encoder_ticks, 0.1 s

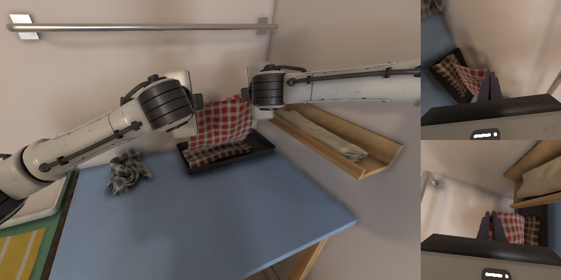R joints 117 22 -116 88 41 -61 -6, 733 -136 239, 94 -11 -33, -35 -14 -93, 9. L joints 80 21 -65 104 19 -88 -16, 651 55 238, 94 -3 -35, 35 14 93, 2. Torso joints 196. Base. Head 0 32. Camera 159 0 427, 85 0 -53, 0 -100 0
3378,2303,723,3050,2517,1353,1980,9,2956,2281,1304,3230,2259,1048,1862,2,196,0,0,2048,2048,2412

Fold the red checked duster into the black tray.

3375,2302,722,3054,2530,1343,1972,5,2946,2281,1304,3237,2261,1042,1870,0,196,0,0,2048,2048,2413
